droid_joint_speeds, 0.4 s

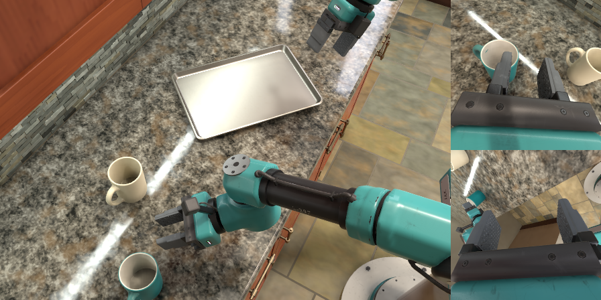R joints -14 11 100 -6 50 64, 581 -228 288, 35 33 -88, -69 -55 -47, 82. L joints -10 44 77 68 -40 106, 837 226 158, 88 36 -32, 37 -93 -3, 39. Camera 654 508 914, 12 -55 -83, -98 -22 0

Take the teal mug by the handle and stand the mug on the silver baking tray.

[0.00, 0.00, 0.00, 0.00, 0.00, 0.00, 0.12, -0.08, 0.38, -0.48, 0.34, -0.96, 0.03, 0.00]
